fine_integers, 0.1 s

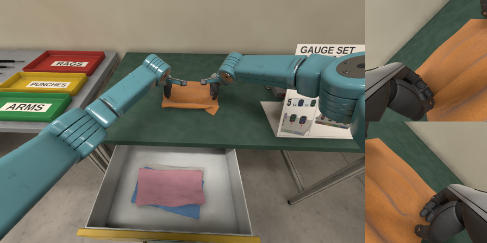R 712 -137 865, 1 0 -100, 100 0 1, 17, tips 15 32 123, 21 64 125, 4 64 125. L 708 66 863, 1 0 -100, -100 -1 -1, 0, tips 16 -43 120, 20 -57 123, 4 -60 123. Base. Head 0 49. Camera 166 0 1310, 66 0 -75, 0 -100 0
71166,-13682,86475,22118,22227,127,1695,1544,3229,12342,2069,6418,12486,396,6429,12470,70830,6615,86345,-22255,22029,-165,10,1636,-4337,11969,2028,-5732,12319,438,-5961,12328,0,0,0,2,8501

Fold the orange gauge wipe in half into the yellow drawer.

71264,-13684,86275,22110,22236,100,660,1644,4229,12042,2069,5818,12286,396,6229,12370,70930,6616,86245,-22261,22026,-156,0,1642,-4257,12141,2013,-5451,12232,444,-5857,12392,-1,0,4,8,8501
